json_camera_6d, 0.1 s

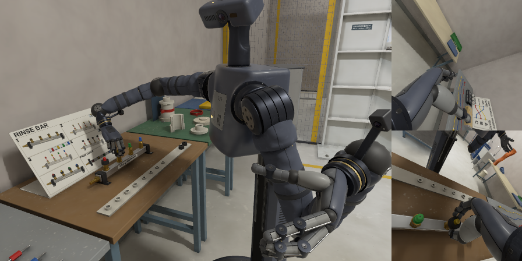R -373 107 1196, 4 94 33, 69 21 -69, 33, tips 14 21 125, 24 70 125, 6 70 125, -10 43 56, -22 42 51. L 98 99 355, -100 -3 4, 5 -63 78, 96, tips 15 12 123, 21 -106 124, 4 -106 125, -13 -107 122, -28 -104 102. Base. Camera 575, -3 -94 -33
{"right": {"position": [-0.373, 0.107, 1.196], "rotation": [0.718, -0.254, 0.648, 0.695, 0.213, -0.687], "gripper": 0.033, "thumb": [0.014, 0.021, 0.125], "index": [0.024, 0.070, 0.125], "middle": [0.006, 0.070, 0.125], "ring": [-0.010, 0.043, 0.056], "little": [-0.022, 0.042, 0.051]}, "left": {"position": [0.098, 0.099, 0.355], "rotation": [0.000, -0.779, -0.627, 0.055, -0.626, 0.778], "gripper": 0.096, "thumb": [0.015, 0.012, 0.123], "index": [0.021, -0.106, 0.124], "middle": [0.004, -0.106, 0.125], "ring": [-0.013, -0.107, 0.122], "little": [-0.028, -0.104, 0.102]}, "base": [0.000, 0.000, 0.000]}

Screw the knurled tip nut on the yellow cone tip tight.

{"right": {"position": [-0.372, 0.106, 1.196], "rotation": [0.332, -0.330, 0.883, 0.943, 0.085, -0.323], "gripper": 0.034, "thumb": [0.015, 0.022, 0.125], "index": [0.024, 0.071, 0.125], "middle": [0.006, 0.071, 0.125], "ring": [-0.010, 0.040, 0.061], "little": [-0.021, 0.040, 0.057]}, "left": {"position": [0.099, 0.099, 0.355], "rotation": [0.001, -0.779, -0.627, 0.055, -0.626, 0.778], "gripper": 0.096, "thumb": [0.015, 0.012, 0.123], "index": [0.021, -0.106, 0.124], "middle": [0.004, -0.106, 0.125], "ring": [-0.013, -0.107, 0.122], "little": [-0.028, -0.104, 0.102]}, "base": [0.000, 0.000, 0.000]}
